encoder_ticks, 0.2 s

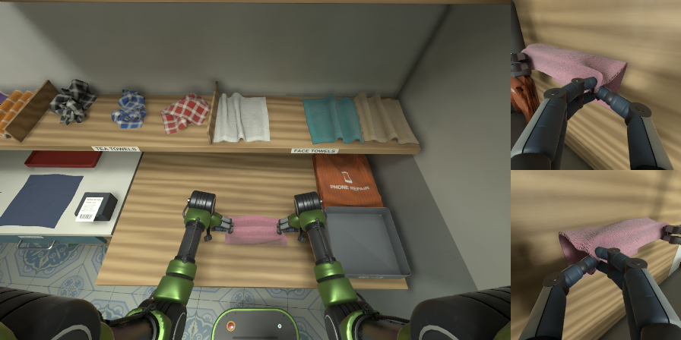R joints -8 0 88 -8 -89 -81, 455 -109 93, 0 53 -85, 1 85 53, 0, tips 0 -7 145, 12 7 147, -12 6 147. L joints -8 1 87 -8 -88 -82, 459 112 92, 0 -53 -85, 0 85 -53, 0, tips 0 7 143, 12 -7 147, -12 -7 146. Torso joints 806. Base. Head 0 54. Camera 106 0 1002, 58 0 -81, 0 -100 0
1957,2046,3046,1960,1037,1126,0,0,-7,145,12,7,147,-12,6,147,1963,2054,3035,1960,1042,1111,0,0,7,143,12,-7,147,-12,-7,146,806,0,0,2048,2047,2668

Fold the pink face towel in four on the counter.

1950,2100,2949,1932,1074,1138,0,0,26,123,12,-21,131,-12,-23,130,1947,2114,2930,1932,1080,1133,0,0,-23,123,12,20,131,-12,20,131,806,0,0,2048,2048,2668
